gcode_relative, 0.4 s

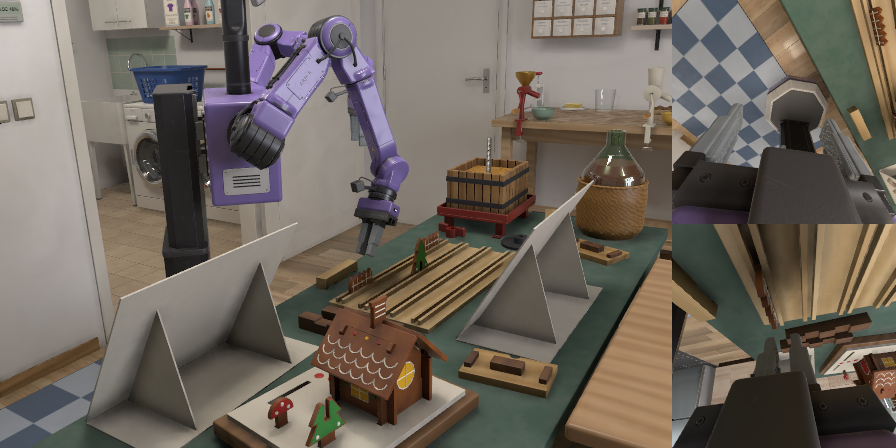R 326 -276 119, -39 -35 -85, 65 -76 1, 17. L 423 164 310, 0 -1 -100, -1 -100 1, 94. Camera -14 -1664 625, 18 94 -29, 98 -20 -4

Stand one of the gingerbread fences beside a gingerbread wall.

T1 G91 G1 X-3.4 Y8.6 Z-21.7 A-0.1 B0.3 C0.0 S17.0
